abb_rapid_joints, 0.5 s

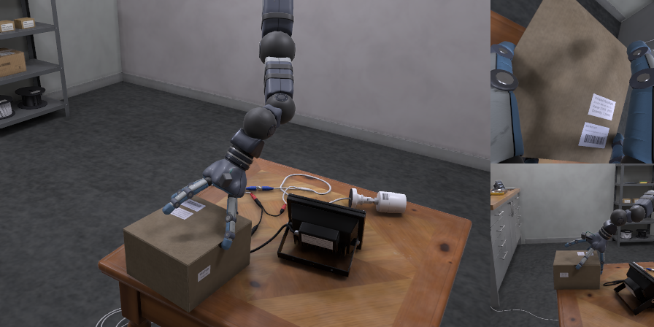R joints -32 29 43 40 -40 108, 522 128 107, 56 -23 -80, -36 -93 1, 150, tips 0 -96 141, 97 0 141, 3 107 134, -100 0 140. Torso joints 528. Camera 1224 639 678, -78 -45 -44, -52 86 4
MoveAbsJ [-32.3,28.8,43.4,40.2,-40.4,108.3], vmax, fine, tool0;
g_MoveTo 150.1;
Set_thumb [0.0,-95.9,140.9];
Set_index [97.3,0.0,141.3];
Set_middle [3.2,107.4,134.4];
Set_ring [-99.8,0.0,139.8];
Set_torso [527.8];

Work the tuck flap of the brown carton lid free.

MoveAbsJ [-28.6,22.8,54.0,37.2,-43.1,102.7], vmax, fine, tool0;
Set_thumb [0.0,-56.0,152.2];
Set_index [90.7,0.0,144.8];
Set_middle [-1.4,42.8,152.6];
Set_ring [-93.1,0.0,143.7];
